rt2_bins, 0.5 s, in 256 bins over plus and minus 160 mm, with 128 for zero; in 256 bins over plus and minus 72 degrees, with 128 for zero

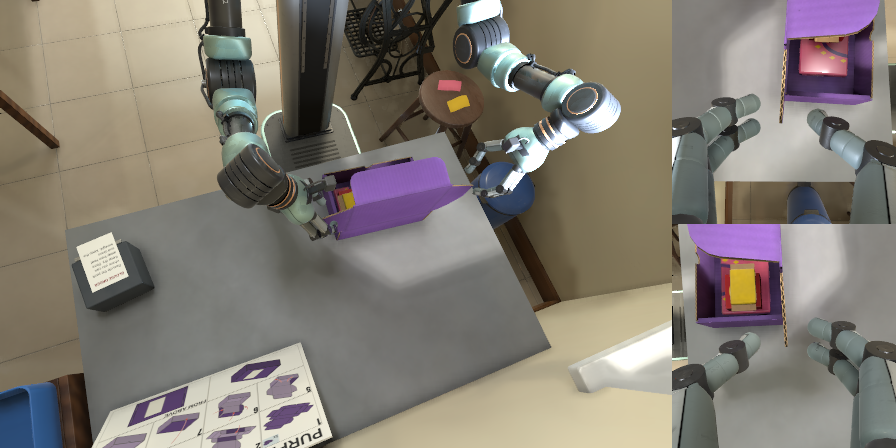R 582 -186 223, 6 52 -85, 100 -5 4, 40, tips 0 -29 146, 12 28 147, -12 28 147. L 594 162 224, 3 -52 -85, -100 2 -5, 39, tips 0 29 145, 12 -28 146, -12 -28 146. Base. Camera 812 -309 895, -28 20 -94, 30 95 11

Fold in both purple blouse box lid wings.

0 131 143 100 127 129 132 199 128 133 127 128 123 127 128 123 128 130 110 101 129 132 128 191 128 125 128 128 131 128 128 131 128 128 128 128
